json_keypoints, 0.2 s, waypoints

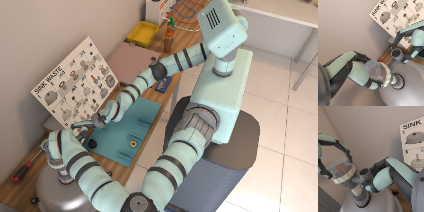R 467 342 1007, 0 91 -42, 100 0 0, 24, tips 13 17 104, 18 52 106, 4 55 105. L 464 421 1054, -1 1 -100, -99 10 1, 54, tips 13 -5 105, 20 -72 105, 5 -72 105. Base. Camera 30 681 1839, 19 -61 -77, -93 -37 6
{"right": {"points": [466.8, 232.8, 1057.6, 444.4, 341.5, 1007.0, 488.7, 341.6, 1006.9], "thumb": [13.4, 16.9, 104.4], "index": [18.2, 52.4, 105.7], "middle": [3.8, 55.1, 105.2]}, "left": {"points": [465.1, 419.9, 1174.5, 426.9, 424.7, 1055.0, 500.5, 417.0, 1054.0], "thumb": [12.8, -5.2, 104.6], "index": [19.7, -71.9, 105.2], "middle": [5.1, -71.7, 105.1]}, "base": [0.0, 0.0, 0.000]}

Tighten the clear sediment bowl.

{"right": {"points": [466.9, 232.9, 1057.8, 452.2, 341.7, 1007.1, 481.3, 341.7, 1007.0], "thumb": [15.1, 29.1, 102.3], "index": [17.5, 43.4, 102.9], "middle": [3.8, 52.2, 104.4]}, "left": {"points": [465.1, 421.2, 1174.0, 438.0, 435.6, 1054.2, 490.8, 407.3, 1053.8], "thumb": [12.7, -26.0, 102.6], "index": [18.8, -60.9, 104.5], "middle": [5.3, -61.2, 103.4]}, "base": [-0.1, 0.0, 0.001]}
